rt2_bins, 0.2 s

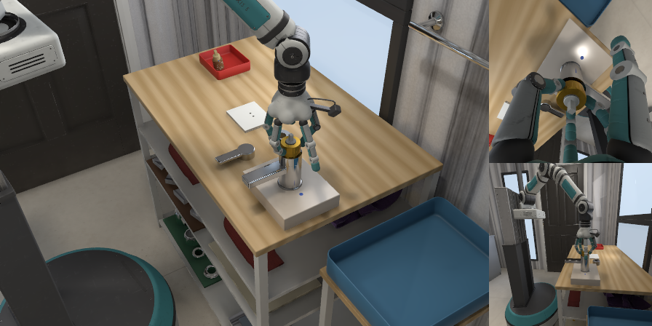R 521 -432 165, 0 0 -100, -90 44 0, 40, tips 0 -27 145, 94 -30 144, 18 24 146, -16 23 146, -89 -29 145. Base. Camera -138 -1143 937, 45 61 -65, 78 -62 -4

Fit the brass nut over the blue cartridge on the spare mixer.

0 128 128 128 128 128 114 213 128 128 128 128 128 128 128 128 128 128 128 128 128 128 128 128 128 128
